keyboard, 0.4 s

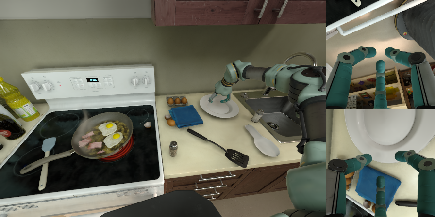R 333 461 644, 1 93 37, -1 37 -93, 52, tips 0 -27 147, 32 19 147, -33 19 147. L -436 361 78, 0 100 0, 96 0 26, 20, tips 0 18 147, 15 -9 147, -15 -9 147. Base. Head -15 40. Camera 649, 0 65 76, 100 0 0

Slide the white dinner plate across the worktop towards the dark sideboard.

R> d1 L> d1 x1 B -5 -83 1.1
